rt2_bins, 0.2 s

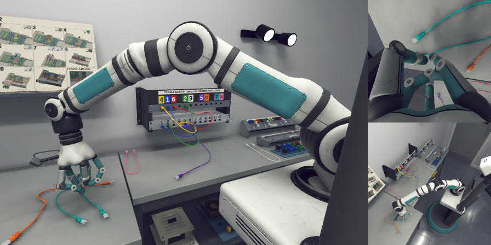R 453 507 944, -15 -12 -98, 64 -77 -1, 22, tips 0 -19 133, 11 -3 152, 11 16 133, -11 15 133, 21 7 106. Base. Camera -144 447 1308, 87 -40 -27, -41 -91 2

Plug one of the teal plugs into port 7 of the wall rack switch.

0 128 128 119 125 130 128 220 128 128 128 126 128 127 128 128 128 128 128 128 128 128 126 128 128 128
